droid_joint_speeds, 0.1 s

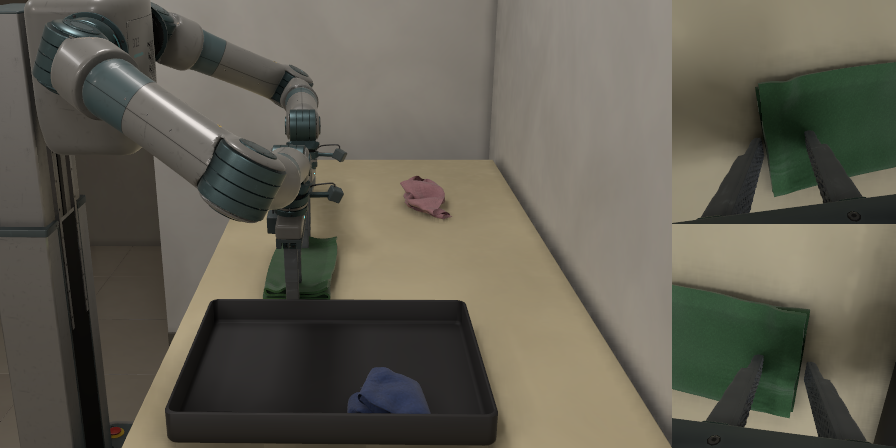R joints 68 42 -99 127 -118 72 -91, 424 -129 25, 0 16 -99, -1 -99 -16, 50. L joints 60 42 -89 127 61 -79 85, 426 130 24, 0 -15 -99, 0 -99 15, 50. Torso joints 765. Base. Camera 555 -1579 653, -3 94 -33, 100 3 -1

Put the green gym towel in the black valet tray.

[-0.02, 0.00, -0.01, 0.01, -0.03, 0.00, 0.02, 0.61, -0.03, 0.02, -0.01, -0.01, -0.03, 0.02, -0.02, 0.61, 0.000, 0.000, 0.000, 0.00]
